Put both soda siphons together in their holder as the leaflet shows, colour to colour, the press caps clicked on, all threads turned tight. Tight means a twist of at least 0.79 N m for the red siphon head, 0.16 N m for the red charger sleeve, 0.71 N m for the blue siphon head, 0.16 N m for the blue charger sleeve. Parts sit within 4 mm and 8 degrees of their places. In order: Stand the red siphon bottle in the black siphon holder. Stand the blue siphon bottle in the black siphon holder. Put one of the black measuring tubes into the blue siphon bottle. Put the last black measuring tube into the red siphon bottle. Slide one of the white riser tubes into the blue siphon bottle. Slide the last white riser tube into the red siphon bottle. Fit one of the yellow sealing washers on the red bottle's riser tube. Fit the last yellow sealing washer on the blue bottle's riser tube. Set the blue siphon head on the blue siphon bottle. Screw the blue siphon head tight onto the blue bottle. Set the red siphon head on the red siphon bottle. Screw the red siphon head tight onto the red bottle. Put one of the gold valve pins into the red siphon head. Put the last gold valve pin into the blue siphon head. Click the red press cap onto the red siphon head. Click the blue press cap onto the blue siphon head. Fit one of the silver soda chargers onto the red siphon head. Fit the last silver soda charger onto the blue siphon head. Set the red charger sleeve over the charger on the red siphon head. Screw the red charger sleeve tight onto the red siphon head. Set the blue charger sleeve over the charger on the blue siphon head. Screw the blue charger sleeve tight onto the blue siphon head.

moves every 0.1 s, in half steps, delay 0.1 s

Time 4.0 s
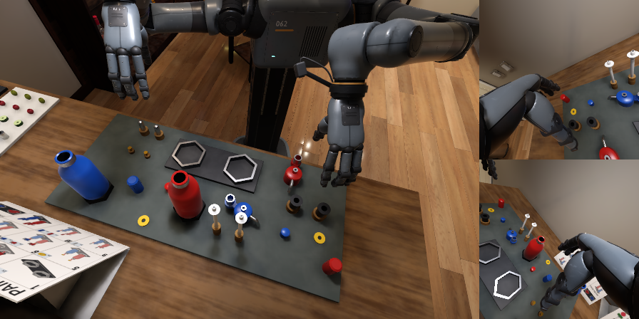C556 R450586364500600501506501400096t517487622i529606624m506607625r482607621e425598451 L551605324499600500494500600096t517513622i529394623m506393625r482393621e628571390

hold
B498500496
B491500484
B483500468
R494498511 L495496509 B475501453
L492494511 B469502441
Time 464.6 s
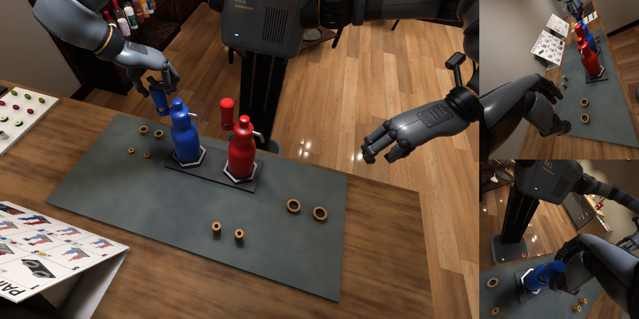C556 R453599370500600499592501539033t517521623i526571625m506570624r487540567e412551442 L580597325501600501597499525048t517485624i526421624m506421625r487460566e636557409

Rt500504500i499494500m500495500
Rt500504500i500499500m500495500
Rt500499500m500495500
Rt500503500i500496499m500499500
Rt501513498i499490498m500495498r500500498
Rt502521495i499488497m500493496r500500497
Rm500492496
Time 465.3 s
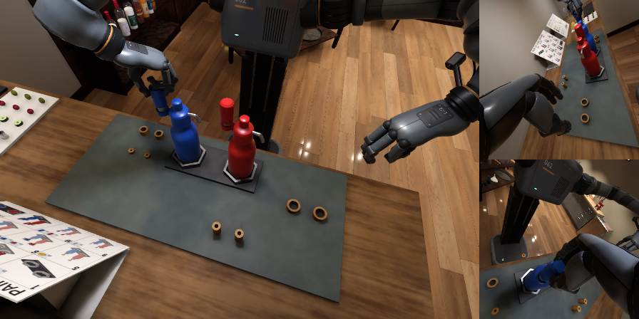C556 R453599370500600499592501539026t516523624i525567625m506564625r487540566e412551442 L580597325501600501597499525048t517485624i526421624m506421625r487460566e636557409

R498500499500506500500t502521494i499487496m500491496r500500497e501492503
R498500499500522500500i499486496r500500497
R499500502500540500500t503521494m500490496
R499500502500562500500r500500497
R499500502500580500500t504522494i499486496e479488568
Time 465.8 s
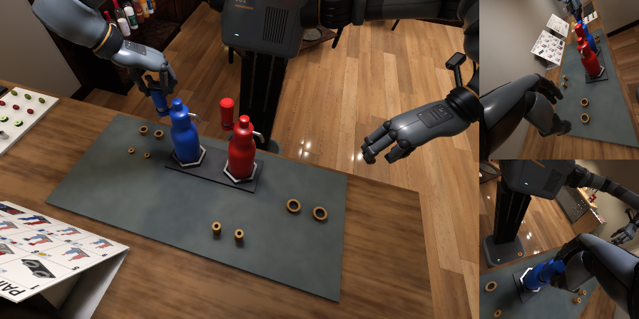C556 R453599369499600499597501523024t516525624i525566625m506564624r487540562e411550446 L580597325501600501597499525048t517485624i526421624m506421625r487460566e636557409

R497500501500592500500t504525493i499485496m500489496r500501497
R499500502498596499500t504527491i499483495m500488495
R499500502498598499500r500501498
R499502502498596499500r500501498e495492568
R500500500498592499500t505527491
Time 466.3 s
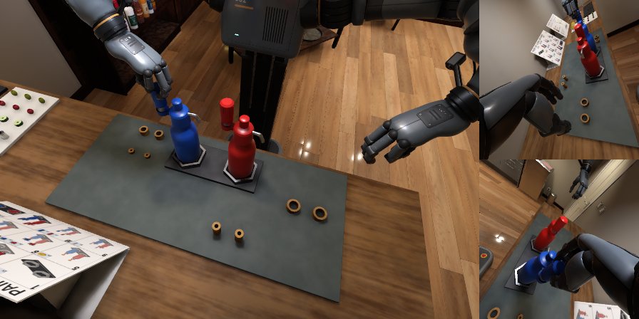C556 R452599369498600501582502443023t515525623i525566625m506564624r487541558e406548465 L580597325501600501597499525048t517485624i526421624m506421625r487460566e636557408

R502500501500590500500
R502502501500590500500
R502502501499590502500
R502502501499592502500
R502502501499596502500e515476460
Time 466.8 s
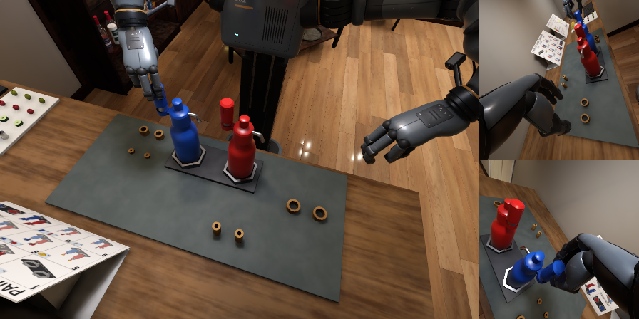C556 R452599370499600502502502400023t515525623i525566625m506564624r487542556e406546471 L580597325501600501597499525048t517485624i526421624m506421625r487460566e636557408

R502502501499598502500
R503502499501598503500
R503502499502598501500e542458418
R503502499502600501500
R502502501501600503500
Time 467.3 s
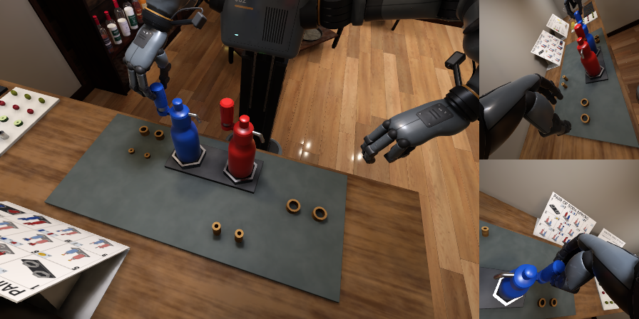C556 R452599370500600502428502430023t515525623i525566625m506564624r487542556e412539458 L580597325501600501597499525048t517485624i526421624m506421625r487460566e636557409

R502502501501598503500e558474422
R503502499502590501500
R503502499504580502500e558474448
R503502499504566502500t506527492r500501500e563462464
R503502499502552501500e560462478
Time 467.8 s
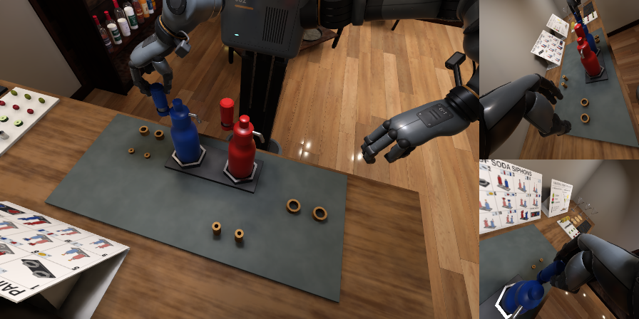C556 R452599370500600502401500515023t515525623i525566625m506564624r487542556e430529438 L580597325501600501597499525048t517485624i526421624m506421625r487460566e636557409

R503502499500530500500
hold
R500502500503502499500
hold
hold
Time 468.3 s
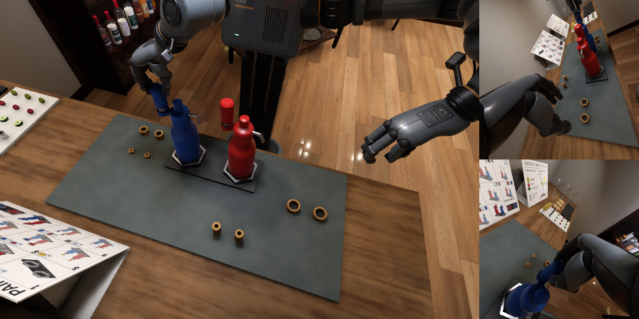C556 R452599370501600501406500534024t517525624i525566625m506563624r486543556e434527437 L580597325501600501597499525048t517485624i526421624m506421625r487460566e636557409

Rt504523493i499485496m500490497
Rt502510498i499494499m500496499
Rt500499500i500501500m500501500
R501502498
Rt500498500i500501500m500501500
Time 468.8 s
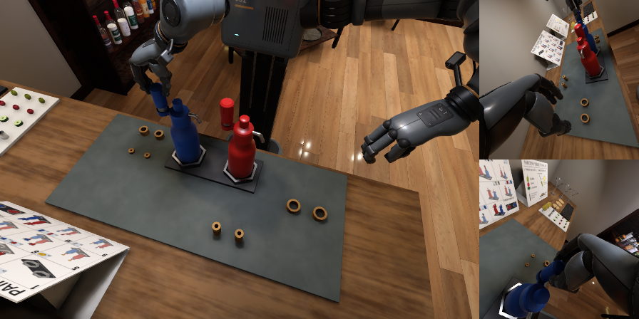C556 R452599370500600502406500534026t516524624i525567626m506565625r486543556e434527437 L580597325501600501597499525048t517485624i526421624m506421625r487460566e636557409

Rt500498500i500501500m500502500
Rt500496500i500504500m500505500
Rt500492500i501510499m500511500r500499504
Rt500492500i501513498m500515499r500499505
Ri501507499m500509500r500499505
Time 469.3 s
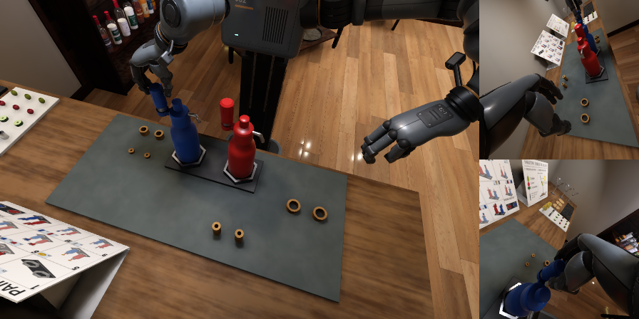C556 R453599370501600502406500533036t516519624i526573625m506571625r486543557e434527437 L580597325501600501597499525048t517485624i526421624m506421625r487460566e636557409

Rt501498500i500502500m500503500r500499505
Ri500498500r500499505
Rr500499504
R500500500500484500500i500499500e497494510
R500500500500462500500
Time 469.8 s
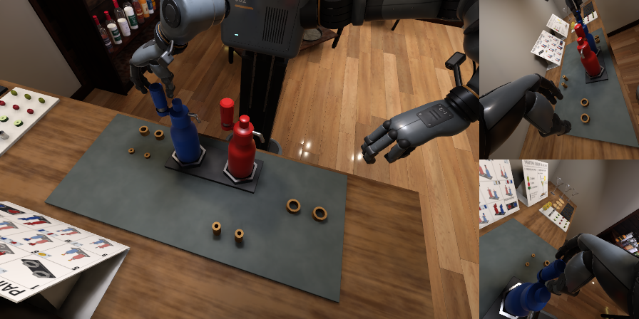C556 R452599370501600502406500533049t517514624i527579624m506580625r487541565e434527436 L580597325501600501597499525048t517485624i526421624m506421625r487460566e636557409

R499500502500438500500
R496498503500418500500
R496498503498408499500e445514563
R499500502498406499500
R500500500498404499500
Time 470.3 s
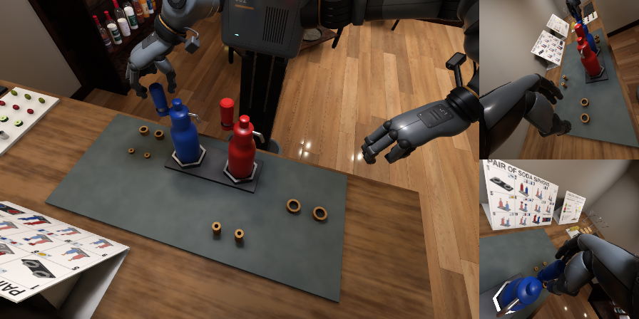C556 R452599370500600503404501473049t517514624i526579625m506580625r487541566e425528447 L580597325501600501597499525048t517485624i526421624m506421625r487460566e636557409

R500500500500404500500e442540578
R500500500500404500500
R500500500498404499500
R497500501499404497500e467542564
R497500501501404498500
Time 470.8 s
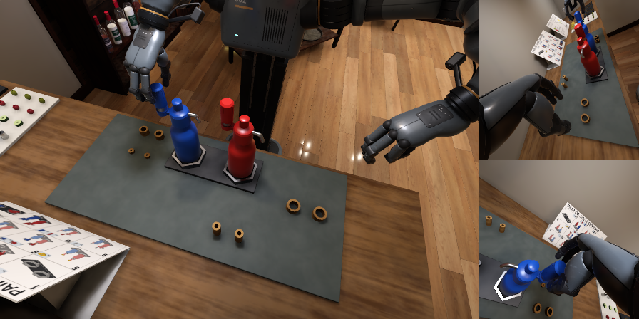C556 R453600370498600502471502404049t517514624i526579625m506580625r487541566e409541470 L580597325501600501597499525048t517485624i526421624m506421625r487460566e636557408

R498500499499406497500
R499500497499410497500
R499498497498414499500
R499498497501416498500e496510475
R498500499501414498500
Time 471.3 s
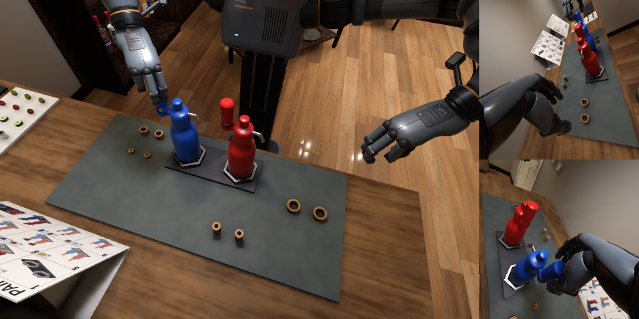C556 R452600370498600500546501411049t517514624i526579625m506580625r487541566e407544473 L580597325501600501597499525048t517485624i526421624m506421625r487460566e636557409

R500500500501410498500
R503498499503406499500
R504500497503402499500
R504500497504406497500
R503500499504414497500
